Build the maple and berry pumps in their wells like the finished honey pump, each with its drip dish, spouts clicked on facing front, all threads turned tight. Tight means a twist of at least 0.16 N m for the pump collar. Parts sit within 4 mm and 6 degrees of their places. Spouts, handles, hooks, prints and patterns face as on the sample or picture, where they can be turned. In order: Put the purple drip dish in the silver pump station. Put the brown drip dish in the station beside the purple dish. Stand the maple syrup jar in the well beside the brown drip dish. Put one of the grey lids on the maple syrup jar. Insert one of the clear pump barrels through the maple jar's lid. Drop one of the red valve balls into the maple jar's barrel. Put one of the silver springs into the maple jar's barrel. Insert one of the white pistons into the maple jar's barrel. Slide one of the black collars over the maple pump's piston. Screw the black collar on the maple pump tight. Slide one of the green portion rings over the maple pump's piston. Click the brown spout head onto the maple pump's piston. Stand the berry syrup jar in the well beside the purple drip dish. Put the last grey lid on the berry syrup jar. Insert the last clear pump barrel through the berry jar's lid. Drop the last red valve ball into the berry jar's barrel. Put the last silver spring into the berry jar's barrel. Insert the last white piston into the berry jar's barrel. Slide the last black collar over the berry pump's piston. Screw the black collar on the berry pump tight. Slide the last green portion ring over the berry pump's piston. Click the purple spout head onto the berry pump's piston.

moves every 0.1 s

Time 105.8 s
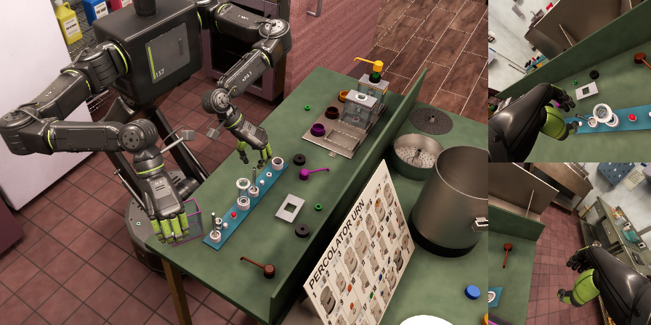C547 R458702391500600500546500411050t515514624i521579625m504580625r488580622l473582609e373664431 L505727465501600500403501525027t515474624i524432626m506433625r490460566l478461560e522667535

L501514502t500499500i500501500m500501500r500500501l501500500
L501514502t500495499i500503499m500503499r500500499l501500499
L500512502t500501500i501500500m501500500r500500501l500500501
L499509501t500496499i500502499m500502499r500500499l500500499
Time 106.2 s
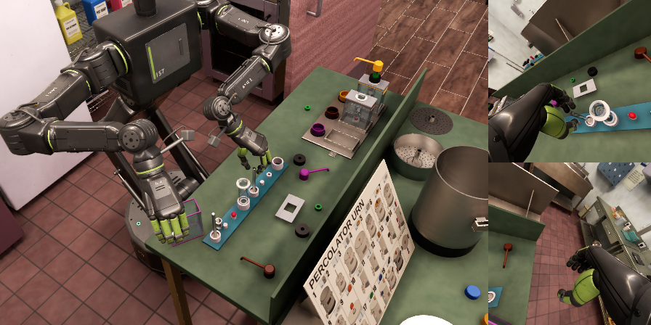C547 R458702391500600500546500411050t515514624i521579625m504580625r488580622l473582609e373664431 L505734466501600500403501525020t515470624i524436625m506435625r490460566l479461559e522671535

Lt501493498i499504499m500503499r500500497l500500497
Ll501500497
Lr500500497l501499497
Lt499503502i501501501m500502501r500500503l500500503
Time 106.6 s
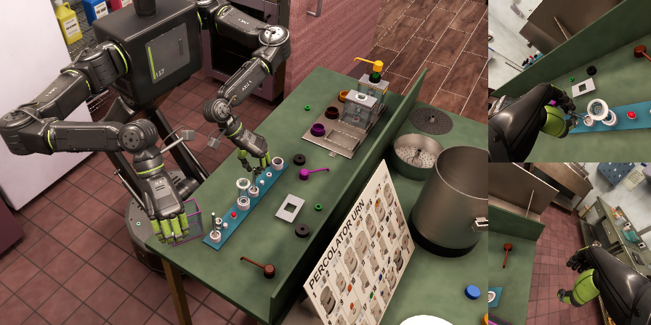C547 R458702391500600500546500411050t515514624i521579625m504580625r488580622l473582609e373664431 L505736465501600500403501525010t516464622i523439624m506438624r490460563l479461557e522672534

hold
Lt499502502i501501501m500502501
Lt500498501i500503501m500504501
Lt500497500i500504500m500504500
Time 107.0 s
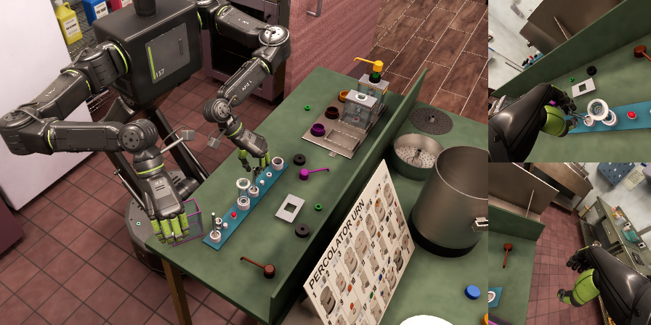C547 R458702391500600500546500411050t515514624i521579625m504580625r488580622l473582609e373664431 L505736465501600500403501525012t515467624i524440625m506440625r490460566l479461560e522672534

Lt500496500i500505500m500505500
Lt500496500i500506500m500505500
Li500505500m500505500
Lt499500500i499503500m500501500
